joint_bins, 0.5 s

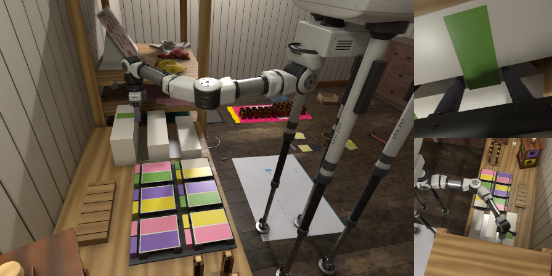R joints -13 84 82 65 -81 -94 -51, 854 -206 130, 0 0 -100, 1 -100 0, 62. Torso joints 661. Base. Camera 753 798 659, -18 -82 -55, -98 19 4

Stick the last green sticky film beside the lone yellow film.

128 129 127 128 127 127 128 104 128 128 128 128
